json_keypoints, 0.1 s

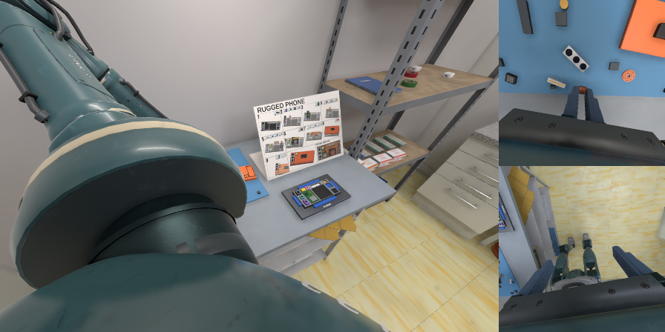R 328 -130 369, 0 0 -100, 0 -100 0, 110. L 127 477 76, -1 0 -100, 94 -33 0, 13. Base. Head 58 43. Camera 73 70 562, 39 62 -68, 85 -53 0
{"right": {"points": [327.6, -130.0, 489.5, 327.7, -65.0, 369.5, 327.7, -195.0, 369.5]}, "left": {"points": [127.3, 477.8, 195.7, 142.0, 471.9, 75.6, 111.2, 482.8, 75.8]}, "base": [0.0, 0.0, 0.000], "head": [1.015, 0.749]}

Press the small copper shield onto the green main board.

{"right": {"points": [327.9, -130.0, 489.6, 327.9, -65.0, 369.6, 327.9, -195.0, 369.6]}, "left": {"points": [186.5, 444.2, 195.3, 195.4, 440.9, 75.2, 176.3, 446.7, 75.3]}, "base": [-0.1, 0.0, 0.000]}
